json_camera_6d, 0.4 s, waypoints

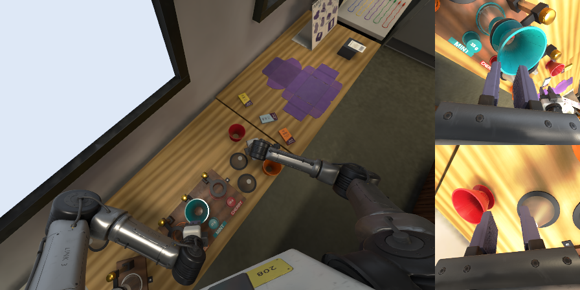R 178 16 870, 3 -4 100, 31 95 2, 34. L -81 308 627, -3 -5 100, -7 -100 -5, 21. Base. Head -20 69. Camera 963, 0 -36 -93
{"right": {"position": [0.178, 0.016, 0.870], "rotation": [0.950, -0.310, -0.038, 0.311, 0.950, 0.025], "gripper": 0.034}, "left": {"position": [-0.081, 0.308, 0.627], "rotation": [-0.997, 0.070, -0.024, -0.069, -0.996, -0.054], "gripper": 0.021}, "base": [0.000, 0.000, 0.000], "head": [-0.349, 1.200]}

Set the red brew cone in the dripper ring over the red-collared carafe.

{"right": {"position": [0.143, -0.034, 0.921], "rotation": [0.994, -0.105, 0.033, 0.104, 0.994, 0.035], "gripper": 0.034}, "left": {"position": [-0.082, 0.308, 0.627], "rotation": [-0.997, 0.071, -0.023, -0.069, -0.996, -0.052], "gripper": 0.021}, "base": [0.000, 0.000, 0.000], "head": [-0.348, 1.200]}
